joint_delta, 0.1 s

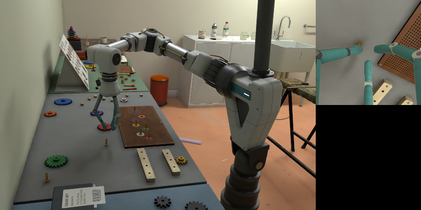R joints 126 60 -117 103 -77 86 47, 512 -273 84, -1 0 -100, -99 13 1, 24, tips 0 -18 200, 16 9 199, -16 9 200. Torso joints 244. Base. Camera 741 795 625, -35 -86 -37, -93 36 6

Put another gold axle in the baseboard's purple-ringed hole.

R472469501480488469510499t500500500i500500500m500500500 B500500500
